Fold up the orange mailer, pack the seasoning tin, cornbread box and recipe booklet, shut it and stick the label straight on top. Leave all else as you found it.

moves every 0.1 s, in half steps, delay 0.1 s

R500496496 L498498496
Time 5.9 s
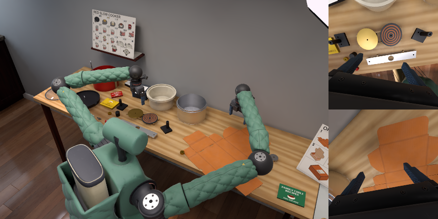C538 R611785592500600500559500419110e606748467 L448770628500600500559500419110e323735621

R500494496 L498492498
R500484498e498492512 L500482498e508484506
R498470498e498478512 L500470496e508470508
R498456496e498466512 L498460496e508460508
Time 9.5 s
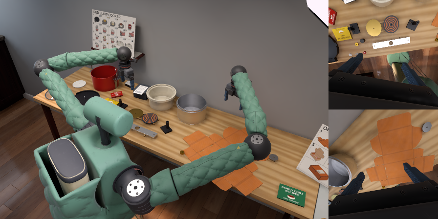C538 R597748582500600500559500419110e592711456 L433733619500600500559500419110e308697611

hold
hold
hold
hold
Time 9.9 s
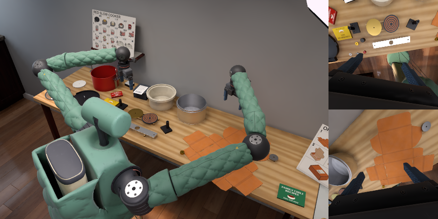C538 R596747582500600500559500419110e592711457 L433733618500600500559500419110e308697611

hold
L496496494
L498500498500498498500
L500506504
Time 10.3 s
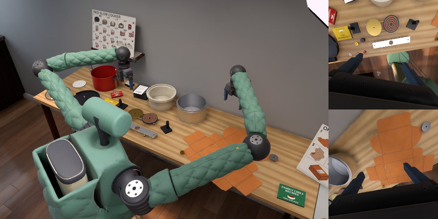C538 R596747582500600500559500419110e592711456 L433733618500600500559500419110e308697611

L502508506498498498500e510520518
L502510506498496496500e510526520
L504512506498494496500e508530522
L504514508498494496500e510530522
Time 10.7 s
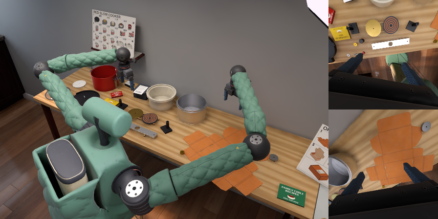C538 R596747582500600500559500419110e592711457 L434736620502600498561497421110e308701613

L504518508498494496500e510538524
L508520510498494494500e512542526
L510522510498494494500e514546528
L512526510498494494500e516552530
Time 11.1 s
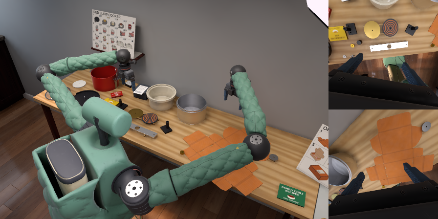C538 R596747582500600500559500419110e592711456 L435740623506600497564493424110e308708616

L516528512496494494500e522558534
L520530510496492494500e524562536
L524532510496492494500e526568538
L528536508496494492500e532576540
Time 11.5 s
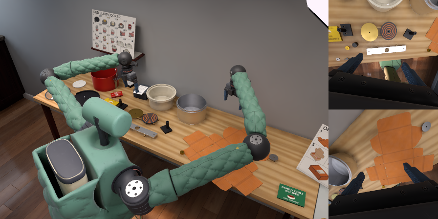C538 R596747582500600500559500419110e592711456 L440748626511599494569487428110e311721622

L532536506496494492500e534578540
L538536502496492494500e544580544
L544538500496494494500e552582546
L550538498496494494500
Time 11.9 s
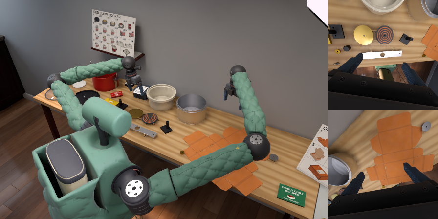C538 R596747582500600500559500419110e592711456 L449757628517598491571481432110e318735629

L554536496496494494500
R498496496 L558536492496494494500e564574542
L564536488496496494500e572568540
L572534482498496494500e580566540
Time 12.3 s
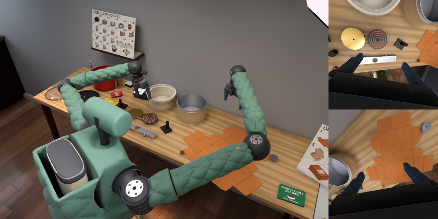C538 R596747582500600500559500419110e592711456 L460765627521597488573477436110e326745635

L576532476498498494500e584564538
L580530472498498496500e590554536
L580528468500498496500e590544532
L584526460e598544529
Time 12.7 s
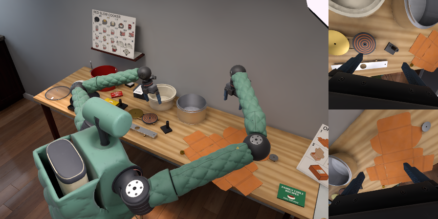C538 R596747582500600500559500419110e592711456 L477772622524596487573473437110e342757642

L586522456502500496500e602540527
L588518452502500494500e604532523
L588514448e604524521
L590510442504502496500e614518517
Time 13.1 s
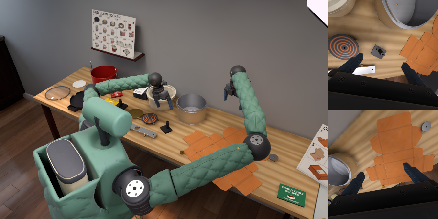C538 R596747582500600500559500419110e592711456 L498778612527596488573472437110e368765649

L586510438506502496500e610512513
L586508434508502496500e610504511
L582504432508504496500e608496507
L580502428508504496500e614490501
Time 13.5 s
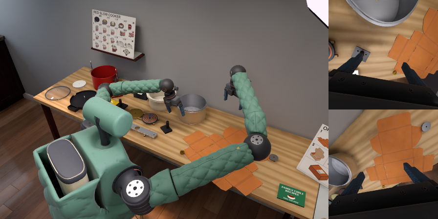C538 R596747582500600500559500419110e592710456 L515780600528596492571473435110e386766651

L576502428510502496500e610488497
L574500424512504496500e614480493
L568500424512504496500e608476489
L562498426512502496500e600470487
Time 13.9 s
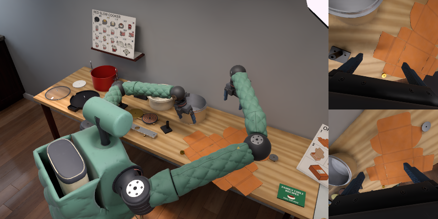C538 R596747582500600500559500419110e592710456 L532781585530595498569477431110e410761651

L558498428512504494500e598466481
L556498426514504494500e596464480
L552498428514504494500e590462478
L546498432514504494500e588460472
